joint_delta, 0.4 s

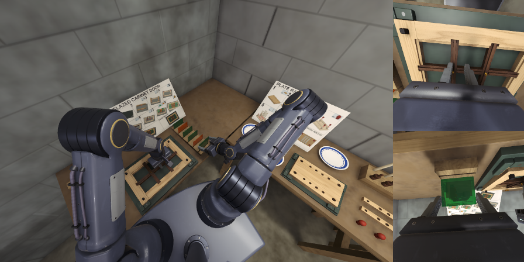R joints 67 45 21 142 -42 -44 -43, 374 -272 76, 78 24 -57, -29 96 0, 84. L joints -45 59 -20 109 0 25 50, 378 -2 44, 0 0 -100, -30 95 0, 28. Torso joints 582. Base. Camera 37 -37 768, 52 -27 -81, -46 -89 0

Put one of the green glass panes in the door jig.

R349408537502671668548495 L609374459590443494389512
